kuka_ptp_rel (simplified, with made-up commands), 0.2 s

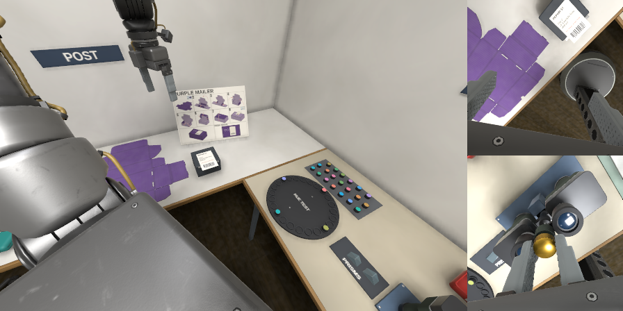R joints 137 60 -126 137 -78 19 -143, 366 -383 1075, 0 0 -100, -83 -56 0, 25. L joints -3 142 2 102 -73 50 112, 372 528 1269, 0 0 -100, 0 -100 0, 110. Torso joints 764. Base. Head 37 44. Camera 116 49 1465, 58 44 -69, 60 -80 0

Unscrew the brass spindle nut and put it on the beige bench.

R: PTP_REL {A1 0.61, A2 -0.02, A3 0.22, A4 -0.27, A5 -0.42, A6 0.81, A7 -0.30}
R: GRIP(0.0)
L: PTP_REL {A1 -0.02, A2 0.02, A3 0.05, A4 0.02, A5 0.01, A6 0.00, A7 0.05}
